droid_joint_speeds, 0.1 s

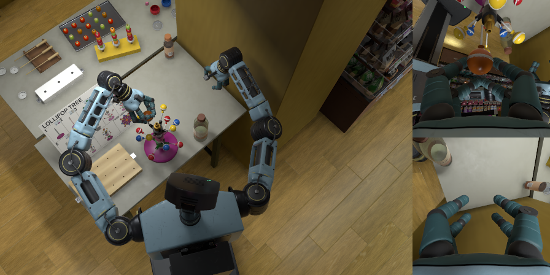R joints 80 30 -54 57 73 -96 -2, 641 -237 271, 17 22 -96, 90 36 24, 40, tips 18 -28 131, 19 28 131, -19 27 131, -19 -28 131. L joints 101 28 -82 67 -48 98 18, 488 56 381, -34 -51 -79, 85 -52 -3, 34, tips 19 23 130, 19 -27 131, -19 -5 124, -19 5 124. Torso joints 637. Base. Camera -233 55 1897, 36 -11 -93, -24 -97 3

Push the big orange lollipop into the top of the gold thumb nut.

[0.00, 0.00, 0.00, -0.01, 0.00, 0.00, 0.00, 0.64, 0.000, 0.000, 0.000, 0.000, 0.000, 0.000, 0.000, 0.000, 0.000, 0.000, 0.000, 0.000, -0.05, 0.01, -0.08, 0.07, 0.00, -0.12, -0.03, 0.82, 0.000, 0.000, 0.000, 0.000, 0.000, 0.000, 0.000, 0.000, 0.000, 0.000, 0.000, 0.000, -0.001, 0.000, 0.000, 0.00]
